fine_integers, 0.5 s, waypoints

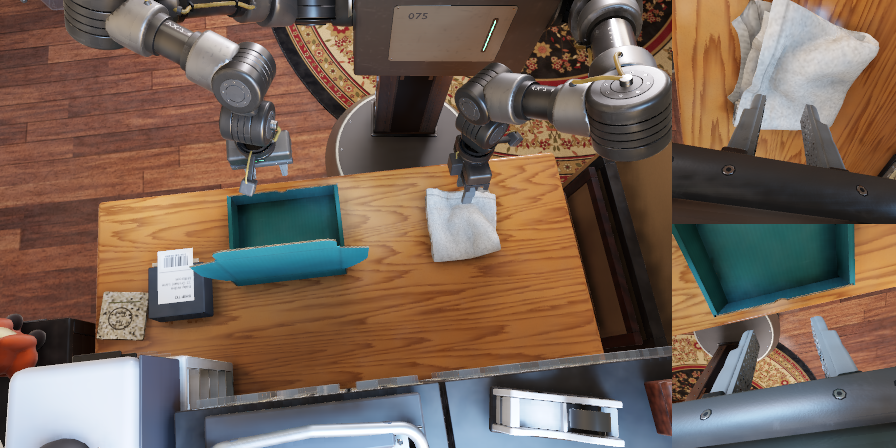R 386 -341 216, -1 0 -100, 13 -99 0, 51. L 378 65 100, 26 3 -96, 96 12 27, 35. Base. Camera 777 -174 1160, -29 -3 -96, -2 100 -3
38648,-34121,21579,-31327,-2020,113,5103,37818,6485,10046,19474,22149,2994,3496,0,0,0

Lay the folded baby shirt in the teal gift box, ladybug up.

38672,-34110,21582,-31331,-2019,114,5103,40849,5934,13252,20052,22936,1619,4594,-24,0,-3
